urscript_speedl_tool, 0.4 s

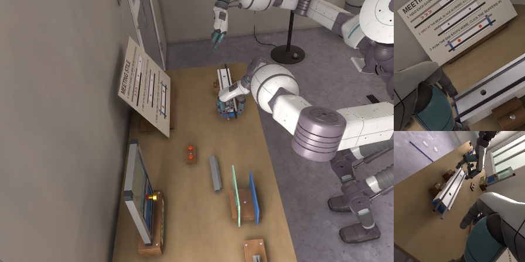R -4 881 1454, -44 90 -2, 2 -1 -100, 47, tips 22 12 153, 22 104 155, 9 55 93. L 50 963 1038, 0 100 1, 100 0 5, 31, tips 19 -22 153, 22 -92 155, 9 -56 78. Base. Camera 1024, -7 71 70, 100 10 0

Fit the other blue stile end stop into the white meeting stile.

speedl(in_tool([0.000, 0.000, 0.000, 0.00, 0.00, 0.00]), a=5) # right
rq_move(154) # right
set_thumb([0.000, 0.000, 0.000]) # right
set_index([0.000, 0.000, 0.000]) # right
set_middle([0.000, 0.000, 0.000]) # right
speedl(in_tool([0.000, 0.000, 0.000, 0.00, 0.00, 0.00]), a=5) # left
rq_move(91) # left
set_thumb([-0.014, 0.147, 0.011]) # left
set_index([-0.009, -0.154, 0.009]) # left
set_middle([-0.003, 0.004, 0.035]) # left
set_base([0.000, 0.000, -0.002])
